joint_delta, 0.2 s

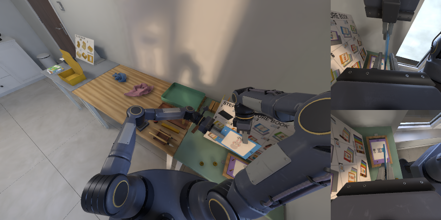R joints -26 18 -39 106 -30 85 122, 305 -364 1016, -49 -29 -83, -78 57 26, 3. L joints 0 94 61 72 5 53 -86, 350 -284 977, -60 -80 -2, -78 57 26, 20. Torso joints 509. Base. Head 4 50. Camera 50 4 1518, 64 5 -77, 7 -100 0

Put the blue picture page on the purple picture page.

R500500500500500500500497 L500500500500500500500480 B500500500
